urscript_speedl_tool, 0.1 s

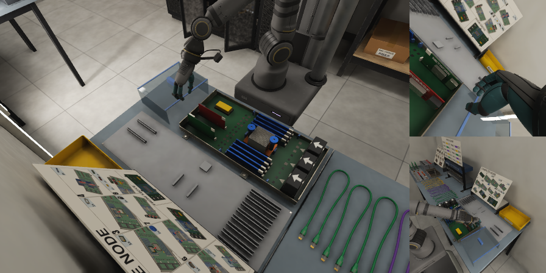R -96 571 587, -4 100 2, -64 -1 -77, 27, tips 12 19 105, 17 59 105, 4 59 106. Base. Camera 684, -4 81 58, 100 5 0

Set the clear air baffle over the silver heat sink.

speedl(in_tool([-0.227, -0.066, -0.036, -0.01, 0.07, 0.16]), a=5)
rq_move(171)
set_thumb([0.000, 0.000, 0.000])
set_index([0.000, 0.000, 0.000])
set_middle([0.000, 0.000, 0.000])
set_base([0.000, 0.000, 0.00])
